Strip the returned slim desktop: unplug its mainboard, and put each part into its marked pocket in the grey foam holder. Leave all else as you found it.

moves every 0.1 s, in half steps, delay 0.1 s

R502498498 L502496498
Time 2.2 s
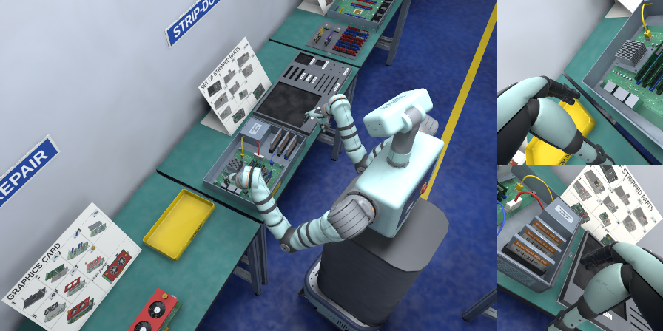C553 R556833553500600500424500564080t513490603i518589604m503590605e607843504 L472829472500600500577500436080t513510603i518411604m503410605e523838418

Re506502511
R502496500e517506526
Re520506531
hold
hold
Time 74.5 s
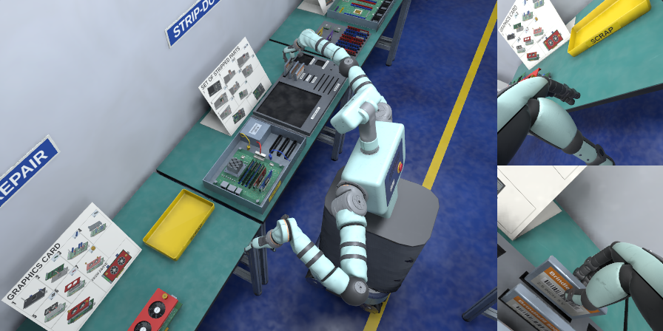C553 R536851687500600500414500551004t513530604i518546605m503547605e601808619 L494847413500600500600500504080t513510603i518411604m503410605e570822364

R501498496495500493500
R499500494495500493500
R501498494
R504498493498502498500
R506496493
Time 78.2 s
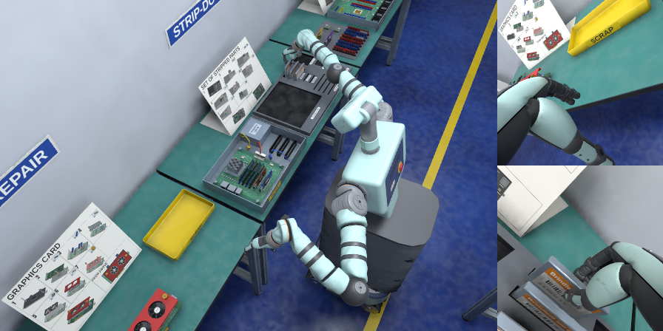C553 R536853686506600495414508551004t513529604i518546606m503547605e587811613 L494847412500600500600500504080t513510603i518411604m503410605e570821364

hold
hold
R502498498e511500506
R502492498e528496514 L502496500
R502490502504502503500e547494520
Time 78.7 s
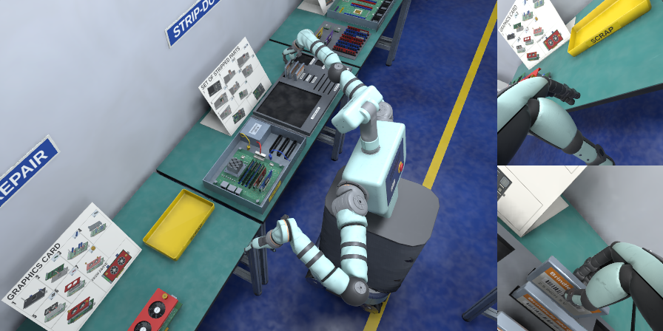C553 R536853686506600494414508551004t513529604i518546606m503547605e589811614 L494847412500600500600500504080t513510603i518411604m503410605e570821364

R502492500507504507500e564492525
R503492496506504509500
R503492496507504507500
hold
R500496498502500502500
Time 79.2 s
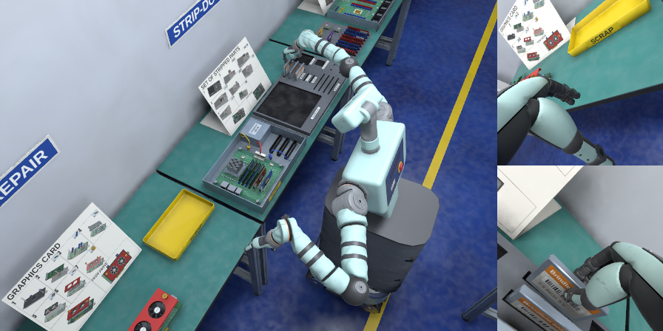C553 R536852686502600499416502554004t514530604i518547606m503547605e603808620 L494846412500600500600500504080t513510603i518411604m503410605e570821364

hold
hold
Rt501515495i499490496
hold
R503496496
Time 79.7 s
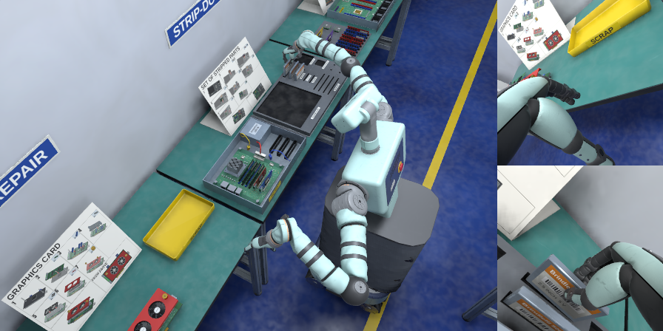C553 R536852686501600500416500554004t513530604i518547606m503547605e604808620 L494846413500600500600500504080t513510603i518411604m503410605e570821364

R501496494
hold
hold
hold
R502496498497498504500
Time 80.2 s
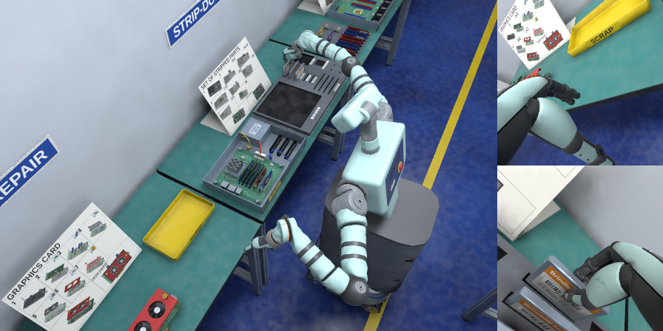C553 R536852686501600500416500554004t513530605i518546606m503547605e604808620 L494846413500600500600500504080t513510603i518411604m503410605e570821364

R502498500495494505500
R502502500
R500506498
R502506498
R502506498
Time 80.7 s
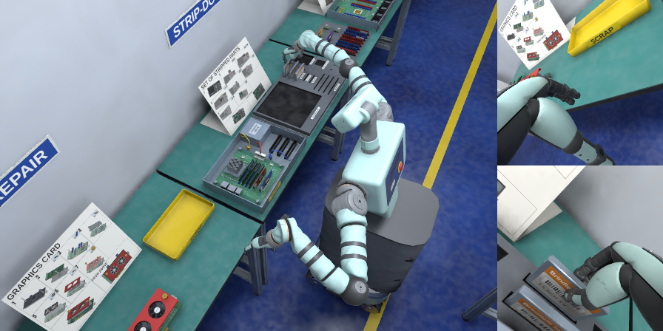C553 R535853687498600498414500552004t513530605i518546606m503547605e602810620 L494846413500600500600500504080t513510603i518411604m503410605e570821364

R503506496
R503506496
R503508496
R503508496
R503506496
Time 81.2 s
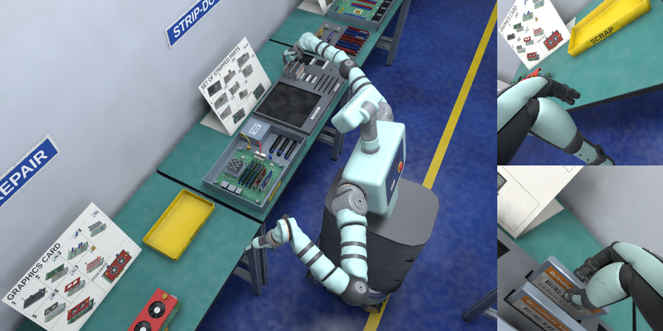C553 R535856687499600498415500552004t513530605i518546606m503547605e602811620 L494846413500600500600500504080t513510603i518411604m503410605e570821364

R503506496500500502500
R502506498
R502504498
hold
hold
